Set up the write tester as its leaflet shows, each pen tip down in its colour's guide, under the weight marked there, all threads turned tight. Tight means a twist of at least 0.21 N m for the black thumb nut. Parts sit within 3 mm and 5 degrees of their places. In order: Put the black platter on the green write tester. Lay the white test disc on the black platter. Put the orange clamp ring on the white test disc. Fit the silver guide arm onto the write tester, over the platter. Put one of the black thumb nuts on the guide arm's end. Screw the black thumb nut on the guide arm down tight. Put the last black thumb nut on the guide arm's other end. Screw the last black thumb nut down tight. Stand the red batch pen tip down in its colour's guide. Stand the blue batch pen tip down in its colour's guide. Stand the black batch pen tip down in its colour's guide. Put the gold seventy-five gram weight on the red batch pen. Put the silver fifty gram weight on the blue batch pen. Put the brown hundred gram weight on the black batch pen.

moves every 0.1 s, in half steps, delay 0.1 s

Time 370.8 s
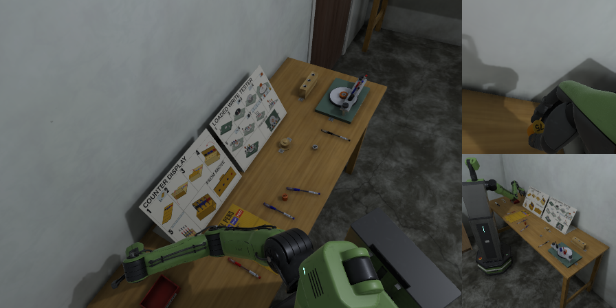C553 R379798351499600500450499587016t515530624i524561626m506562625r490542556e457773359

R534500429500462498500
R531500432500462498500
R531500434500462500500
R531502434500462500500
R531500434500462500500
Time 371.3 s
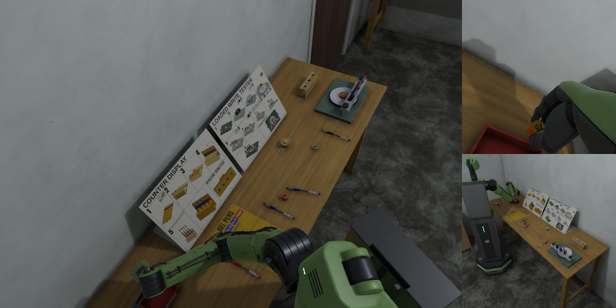C553 R388798333500600500424499564016t515530625i524561626m506561625r489543556e464780356

R531500434500462500500
R533500434500462500500
R533500434500462498500
R533500434500464498500
R533500432498464500500
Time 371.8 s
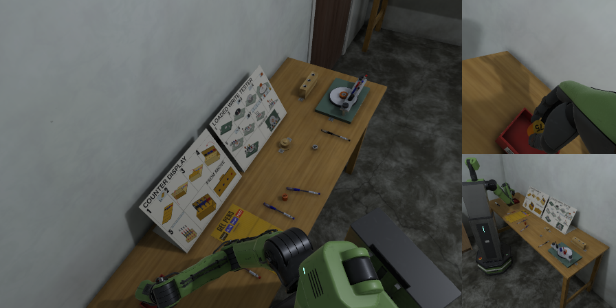C553 R397798317500600500406500535016t515530625i524561626m506561625r489543556e470786349

R533500432500462500500
R535500433500462500500
R536500431500462500500
R536500429500462500500
R536500429500462500500
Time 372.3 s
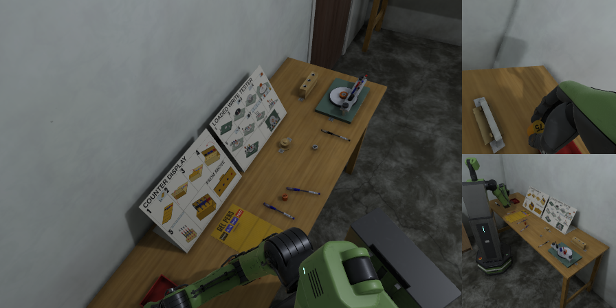C553 R405798300500600500400500501016t515530625i524561626m506561625r489543556e476792338

R533500434500466500500
R530500442500470500500
R524500453498476500500
R516500466498484500500
R509500483500492500500
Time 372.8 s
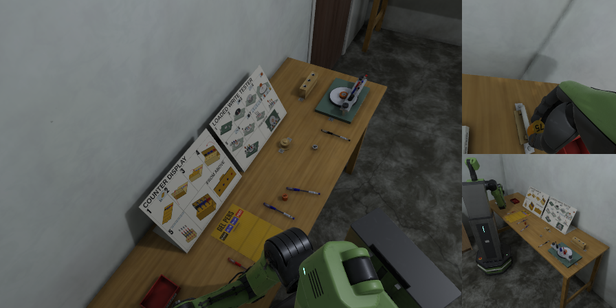C553 R413798284500600500404500472016t515530625i524561626m506561625r489543556e482795325

hold
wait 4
R500500498
hold
R500498498500500500500
hold
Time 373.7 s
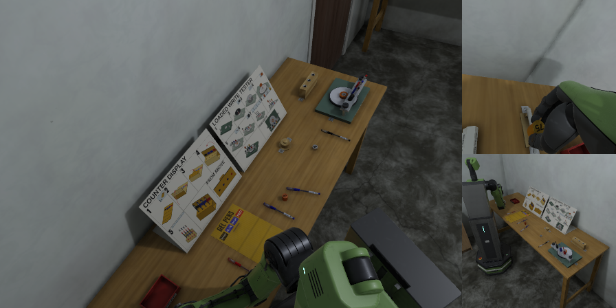C553 R414799282500600500405500469016t515530625i524561626m506561625r489543556e483795323

hold
hold
B495500500
B487500500
B477500500
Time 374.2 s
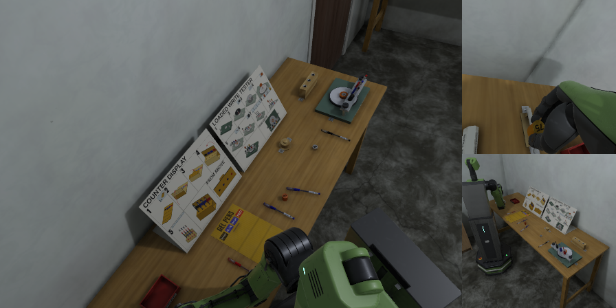C553 R414799282500600500405500469016t515530625i524561626m506561625r489543556e484795323

B468500500
B459500499
B451500499
B445500499
B439500500
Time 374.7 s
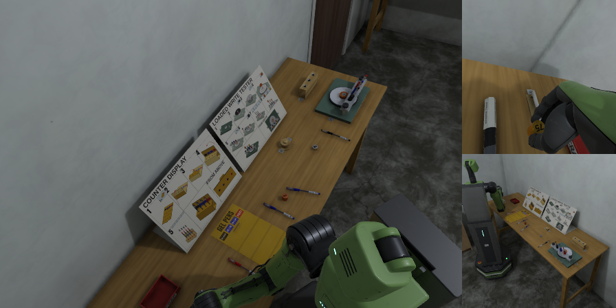C553 R432799292500600500405500469016t515530625i524561626m506561625r489543556e499795332

B434500500
B430500499
B429500499
Rt503518494i498488496m500494498 B428500499
R500500500 B428500500
